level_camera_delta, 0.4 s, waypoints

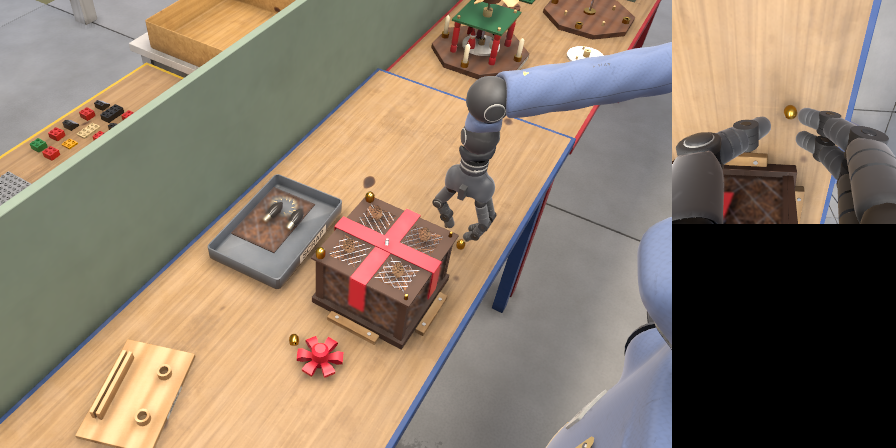R 317 1091 1058, 1 100 -1, 85 -1 -53, 30, tips 0 -27 176, 15 26 178, -15 26 178. Base. Camera 1161, 2 72 70, 100 -2 0

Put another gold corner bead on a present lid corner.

R506547500500500501501t500499500i500500500m500500500 B500500500
